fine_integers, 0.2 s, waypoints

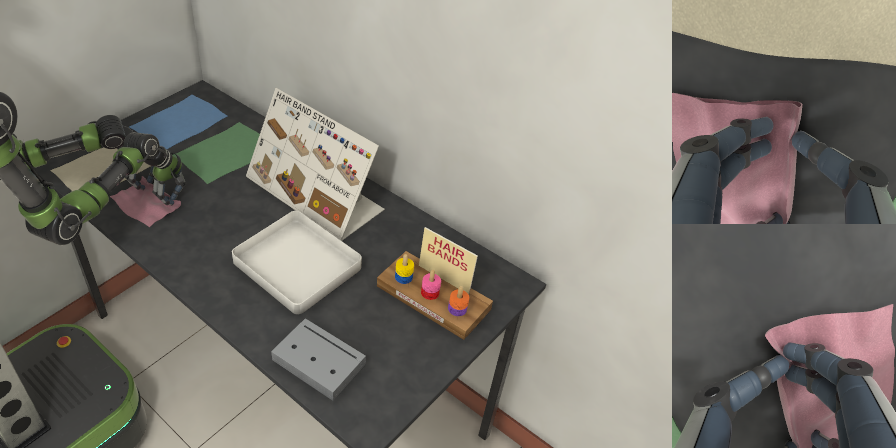R 547 -97 800, -7 0 -100, -100 5 7, 0, tips 0 -4 140, 12 8 144, -12 8 144. L 540 29 799, -2 0 -100, 100 -2 -2, 18, tips 0 16 143, 12 -19 145, -12 -19 145. Base. Camera -278 -1570 2214, 53 50 -69, 69 -73 0
54661,-9723,79961,21319,-22416,-773,0,0,-431,14015,1152,800,14385,-1151,769,14351,53985,2865,79863,-22336,-21924,265,1766,0,1613,14284,1151,-1860,14506,-1152,-1865,14487,0,0,0

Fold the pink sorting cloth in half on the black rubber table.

54781,-9805,79913,21341,-22436,-721,0,0,152,13792,1151,99,14163,-1151,69,14151,54492,2844,79795,-22337,-21930,257,0,0,313,13784,1151,-660,14206,-1152,-665,14187,-5,5,0
